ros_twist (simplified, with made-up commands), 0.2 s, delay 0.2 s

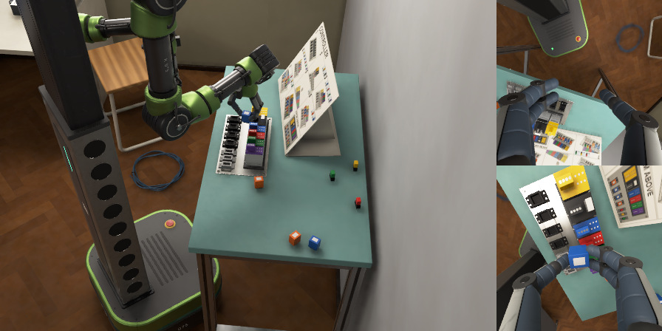R 380 -123 160, 8 -3 -100, 59 -80 7, 21, tips 0 -20 144, 12 19 146, -12 19 146. L 258 154 200, 2 -7 -100, 40 91 -5, 61, tips 0 39 146, 12 -39 147, -12 -39 147. Base. Camera -328 -1217 1303, 37 57 -73, 84 -54 1

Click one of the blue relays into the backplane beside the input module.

right_twist: {linear: {x: -0.013, y: 0.052, z: -0.135}, angular: {x: -0.01, y: 0.04, z: 0.22}}
right_gripper: {position: 0.007}
right_thumb: {thumb_x: 0.000, thumb_y: 0.000, thumb_z: 0.000}
right_index: {index_x: 0.000, index_y: 0.000, index_z: 0.000}
right_middle: {middle_x: 0.000, middle_y: 0.000, middle_z: 0.000}
left_twist: {linear: {x: 0.001, y: 0.002, z: 0.000}, angular: {x: 0.00, y: 0.00, z: 0.00}}
left_gripper: {position: 0.061}
left_thumb: {thumb_x: 0.000, thumb_y: 0.000, thumb_z: 0.000}
left_index: {index_x: 0.000, index_y: 0.000, index_z: 0.000}
left_middle: {middle_x: 0.000, middle_y: 0.000, middle_z: 0.000}
cmd_vel: {linear: {x: 0.000, y: 0.000}, angular: {z: 0.00}}
